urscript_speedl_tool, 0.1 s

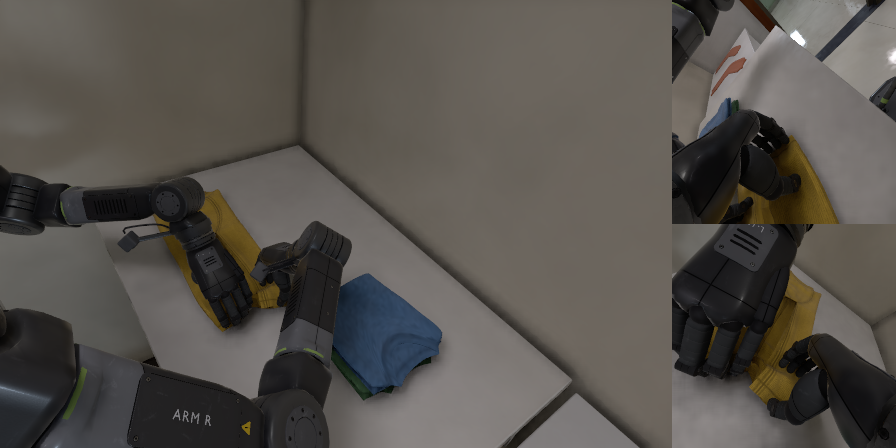R -72 664 582, -9 100 -1, -57 -4 82, 45, tips 14 16 124, 21 76 125, 4 76 125, -13 77 122, -27 78 110. L -163 664 527, 11 99 8, -58 0 82, 46, tips 15 -16 124, 21 -76 126, 4 -77 125, -13 -76 122, -28 -78 110. Base. Camera 682, 5 64 77, 100 -8 0

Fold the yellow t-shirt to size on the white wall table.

speedl(in_tool([0.000, 0.000, 0.000, 0.00, 0.00, 0.00]), a=5) # right
rq_move(167) # right
set_thumb([0.001, 0.034, -0.005]) # right
set_index([0.000, -0.020, 0.000]) # right
set_middle([0.000, -0.014, 0.000]) # right
set_ring([0.000, 0.000, 0.000]) # right
set_little([0.000, 0.000, 0.000]) # right
speedl(in_tool([0.001, 0.005, 0.000, 0.00, 0.00, 0.00]), a=5) # left
rq_move(171) # left
set_thumb([0.000, -0.033, -0.005]) # left
set_index([0.000, 0.020, -0.005]) # left
set_middle([0.000, 0.011, 0.000]) # left
set_ring([0.000, 0.000, 0.000]) # left
set_little([0.000, 0.000, 0.000]) # left
set_base([0.000, 0.000, 0.00])
